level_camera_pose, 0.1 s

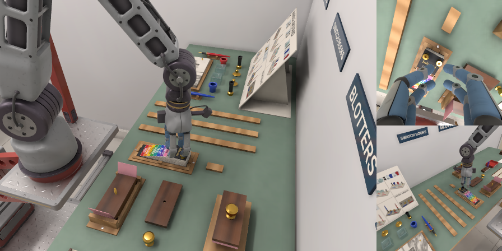R -34 569 568, -6 100 -2, 22 0 -98, 17, tips 18 -17 146, 18 16 146, -18 16 146, -18 -16 146. Base. Camera 1498, 0 65 76, 100 0 0
R491642392494600498522500402017t500500500i500500500m500500500r500500500 B500500500

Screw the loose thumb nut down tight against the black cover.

R491640392495600499522500402032t500491500i500509500m500509500r500491500
